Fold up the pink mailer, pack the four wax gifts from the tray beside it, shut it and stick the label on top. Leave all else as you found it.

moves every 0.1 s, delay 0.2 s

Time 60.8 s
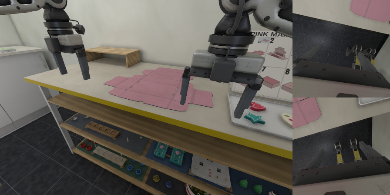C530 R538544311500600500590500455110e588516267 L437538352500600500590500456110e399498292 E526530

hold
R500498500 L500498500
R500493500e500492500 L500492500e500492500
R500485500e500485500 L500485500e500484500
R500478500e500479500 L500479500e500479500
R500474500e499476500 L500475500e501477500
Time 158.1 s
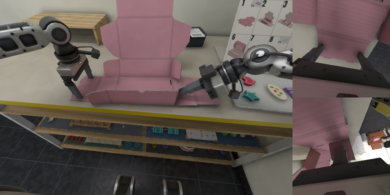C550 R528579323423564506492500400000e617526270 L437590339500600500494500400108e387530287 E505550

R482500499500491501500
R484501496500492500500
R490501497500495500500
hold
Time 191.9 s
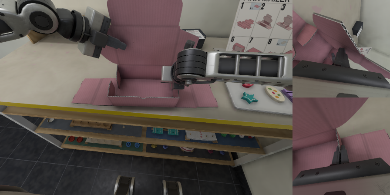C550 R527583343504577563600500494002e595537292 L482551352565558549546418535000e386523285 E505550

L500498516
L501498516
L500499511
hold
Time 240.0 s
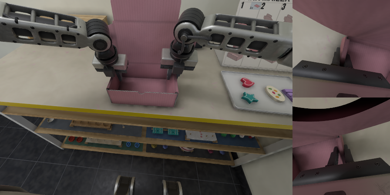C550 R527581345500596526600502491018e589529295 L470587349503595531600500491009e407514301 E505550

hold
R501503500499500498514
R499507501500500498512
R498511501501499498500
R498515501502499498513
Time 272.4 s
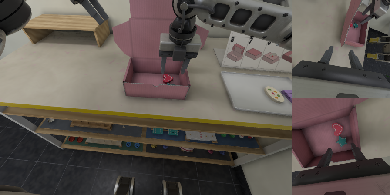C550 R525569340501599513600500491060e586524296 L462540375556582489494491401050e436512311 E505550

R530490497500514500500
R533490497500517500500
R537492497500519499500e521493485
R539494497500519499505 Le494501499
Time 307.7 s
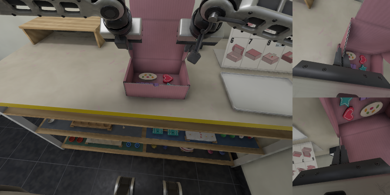C550 R537556353509575566401500513002e599527289 L485557358503574567600500495002e413508303 E505550

R500508492515500498500 L499507491514500499500
R500506495509500499500 L500505494509501499500
R500503498503500499500
hold
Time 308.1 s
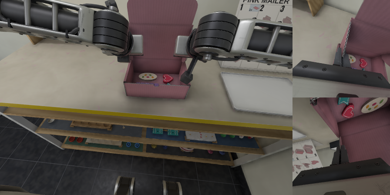C550 R536559349511558580401498515002e601531288 L485559354503558581600499497002e412511304 E505550

hold
R500505498507500499500 L500504497507500499500e502502502
R500509495514500498500 L499508494513500499500
R499510494515500498500e501510499 L499509493514500499500
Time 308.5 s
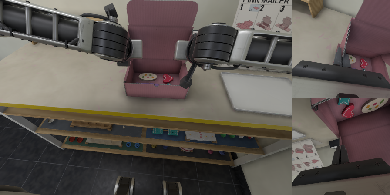C550 R536561349511555583401498514002e601532287 L485561353504554584600499496002e413512304 E505550

R498509495513500498500e496485504 L500508494513500499500
R496508495511500498500e485453511 L500507496511500498500
R497507496509500499500e471434513 L501506496509500499500
R498507497509500499500e458432512 L501506496509501499500
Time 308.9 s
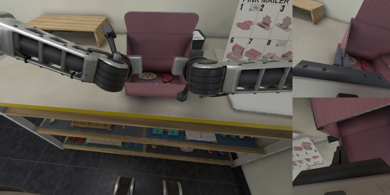C550 R536564346512538592401497514002e601532288 L484563351504538592600498496002e414516306 E505550

R500508497509500498500e448443511 L502506497509501500500
R501507497508500498500e443454508 L502505497508501500500
R502504498506500498500e456471505 L502503498506501499500
hold
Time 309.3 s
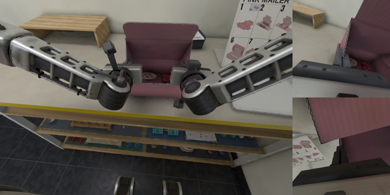C550 R536566345512525596401496514002e585506293 L484566350504524597600497497002e417521308 E505550

L502500500500501500500
hold
hold
R500500501500500499514
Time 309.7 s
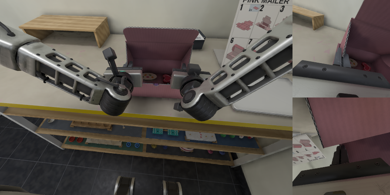C550 R536567345512521597401496513002e574499294 L484567349504521598600497496002e419523308 E505550

hold
hold
hold
R500499497498500500503
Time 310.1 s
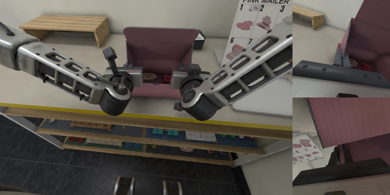C550 R536567345512521597401497513016e574499294 L484567349505521598600497496002e419523308 E505550

R499497488491497499500e517491490
R499493480485495498500e529486482
R500490477482497500500e533486478
R500488477482499501500e529486476
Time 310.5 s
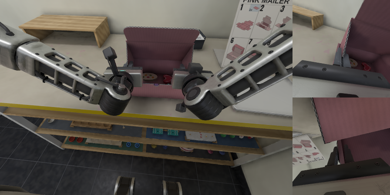C550 R536566340509533594400500510019e580495290 L485567349505521598600497495002e418523308 E505550

R501487477482499499500
R502487479483496497500
R504488485486493494500e521489476
R506490491489490491500
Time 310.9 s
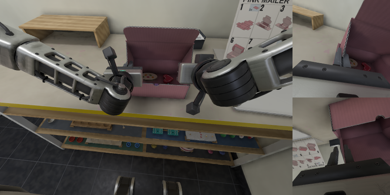C550 R536561331508554584400503507019e589490282 L484567349505521598600497495002e418523308 E505550

R507492497492488490500e520499481 L500500500
R508492500494487489500e521505484
R508493503495486489500
R508492505496485489500e517505486
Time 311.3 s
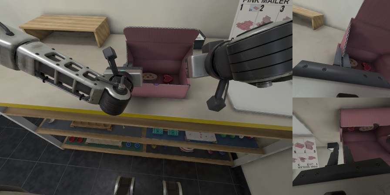C550 R539556328503566575402518488019e600487270 L484567349505521598600497496002e418523308 E505550

R508492506496485489500e517509488
R509492506496485490504
R509492506496485490500
R510490506496485490500e511504488
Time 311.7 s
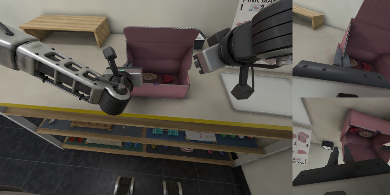C550 R543553330497571571411531465023e607490264 L484567349505521598600497496002e418523308 E505550

R510488507495485491500e512509491
R510486508494485492500
R508485508493484493500
R506484509493484493505
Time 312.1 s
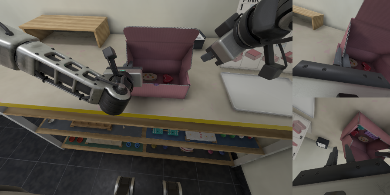C550 R547548333491577564426538444023e611492260 L484567349505521598600497496002e418523308 E505550

R504483510493484493500
R501483510493484493503
R497482510494484493500
R494483512495484493506
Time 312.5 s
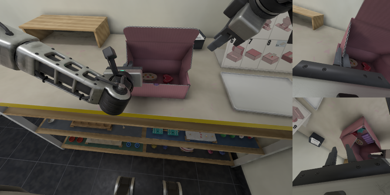C550 R549540337486584552446537425031e611492261 L484567349505521598600497496002e418523308 E505550

R490483513495483493500
R486483514496483493510
R481482514497483493500
R476484513497484494508
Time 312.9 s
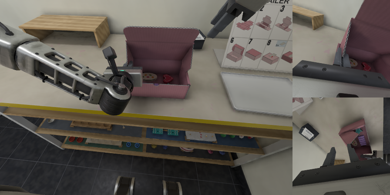C550 R545532343483589542470535411047e604489268 L484567349505521598600497496002e418523308 E505550

R470486512498486494500
R464490511499489495500
R459496507500494497500
R456501503e468492513
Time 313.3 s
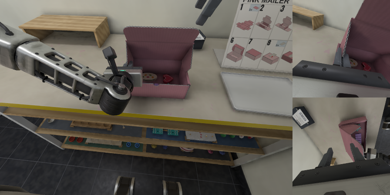C550 R532526348483592535493534406055e591486278 L484567349505521598600497496002e418523308 E505550

R455504500501501501500
R459505498501502502500
R469505498500502501500
R480503499
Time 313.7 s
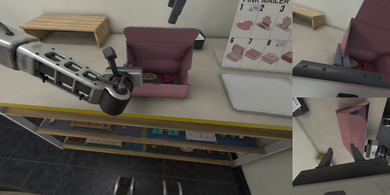C550 R514528348482592535493534406055e578484283 L484567349505521598600497496002e419523308 E505550

R490502499
hold
hold
hold
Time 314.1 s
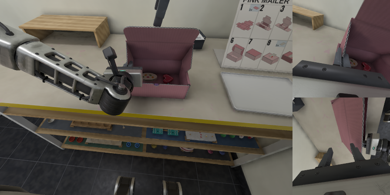C550 R508529348483592535492534406055e574484285 L484567349505521598600497496002e418523308 E505550

hold
R500504496
R499508492
R499508490
R499508489
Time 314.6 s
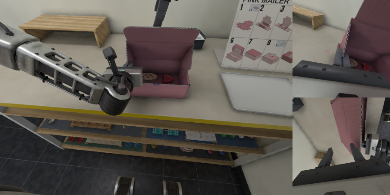C550 R508530346483592535492534406055e575484284 L484567349505521598600497496002e418523308 E505550

R500509488
R500511489500500500504
R500513491
R500514492499500500507
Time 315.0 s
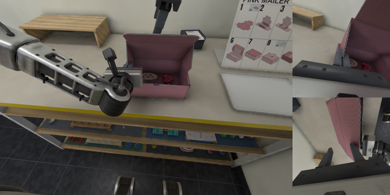C550 R507534342482592536491535407056e577483283 L485567349506520598600497495002e419523308 E505550

R500515495e500500500
R500515497
R500511498
hold
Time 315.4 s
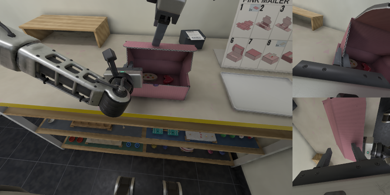C550 R507539340482592536491535407062e578483283 L485567349506519598600496495002e419523309 E505550

hold
hold
R501510500
R501516501
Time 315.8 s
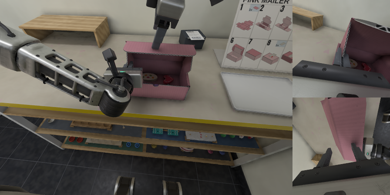C550 R507540340482592536491535407062e578484283 L485567349506519598600496495002e419523308 E505550

R501518502
R501516503
R502512502
hold
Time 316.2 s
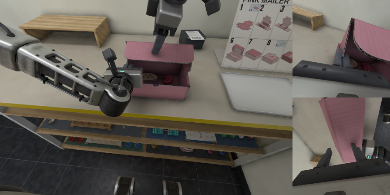C550 R507544341482592535491534407062e578485284 L485567349506520598600496495002e419523309 E505550

R501504500
hold
R501504501
R501508504
R501512506500500499500
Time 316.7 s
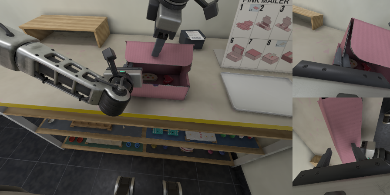C550 R507546341482592535491534406063e578486285 L485567349506520598600496495002e418523308 E505550

R501512507
R501510507
hold
R501504503
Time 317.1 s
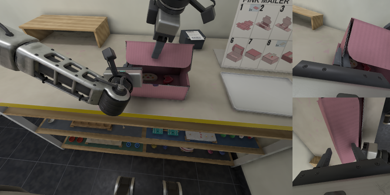C550 R507549343482592535491534406063e577488286 L484567349506521598600496495002e418523308 E505550

hold
hold
R500500497500500500495
R500498494500500500490
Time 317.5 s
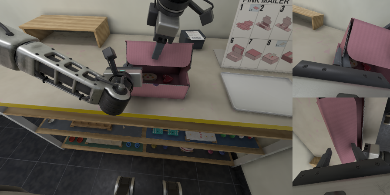C550 R508550344482592535492534406063e577488287 L484567349505521598600497496002e418523308 E505550

R499495493
R499495494
R500497496
hold
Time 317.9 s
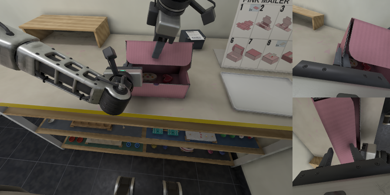C550 R507548341482592535492534406053e578486285 L484567349504521598600497496002e419523308 E505550

hold
hold
L500500500500500500515
hold
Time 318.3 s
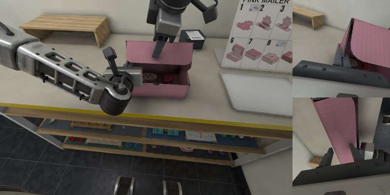C550 R507548340482592535492534406053e578486285 L484567349505521598600497496002e419523308 E505550

hold
hold
L498500493496502501500
L496500480490504503500e488488494
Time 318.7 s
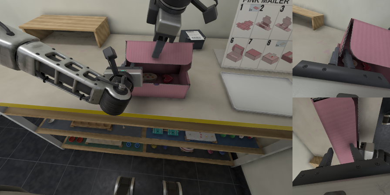C550 R507548340482592535492534406053e578486285 L484567349505521598600497496017e419523308 E505550

L495500474485505503505
L495501476483505501500
L493501483482506501497
L489499490483508502500
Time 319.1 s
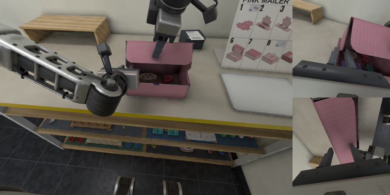C550 R507548340482592535492534406053e578486285 L483567341509537593600499490022e414519306 E505550

L486498497486510504500
L483497503489512506500e467486470
L483498506490513508500
L484498508491514508500
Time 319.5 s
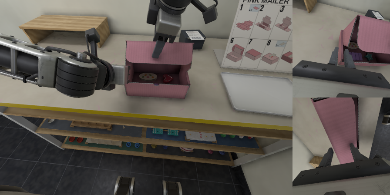C550 R507548340482592535492534406053e578486285 L477566338519559578597501475019e397512294 E505550

L487499508493515509507
L489499507494515509500
L491499506494515509505
L494499506494515509500
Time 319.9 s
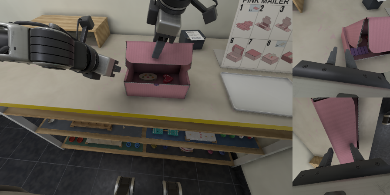C550 R507548340482592535492534406053e578486285 L471566340526569567590508457026e390510286 E505550

L496499506495516509505
L498499506496516509500
L498499505496516508506e504492501
L498499505496516508500
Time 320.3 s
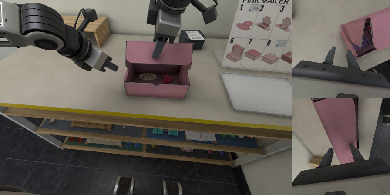C550 R507548340482592535492534406053e578486285 L469565343531579554574515434036e388507283 E505550

L499498506496517507509
L499497506496517507500
L499497507495517507509
L500498506495517506500
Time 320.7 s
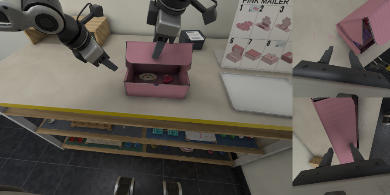C550 R507548340482592535491534406053e578486285 L468564346534585540554518417051e390505284 E505550

L502499506495517505509
L504500506495517505500
L507502506495517504509
L510505505494517504500e518501516
